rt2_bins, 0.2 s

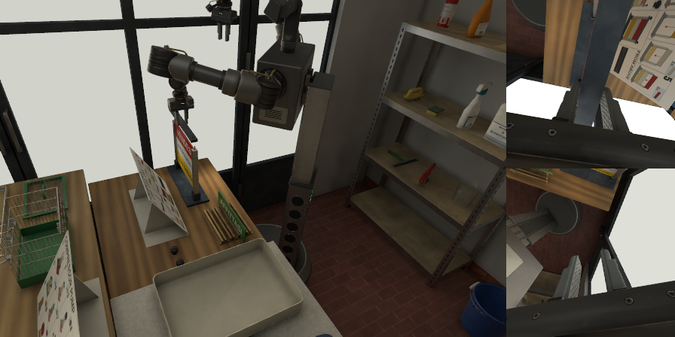R 377 -116 747, 0 0 -100, 97 -26 0, 29. L 488 122 397, -1 -1 -100, 71 70 -1, 29. Base. Camera -186 1386 1165, 19 -79 -59, -95 -29 7

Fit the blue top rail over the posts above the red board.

0 128 128 128 128 128 128 187 130 117 118 128 128 128 255 128 128 128
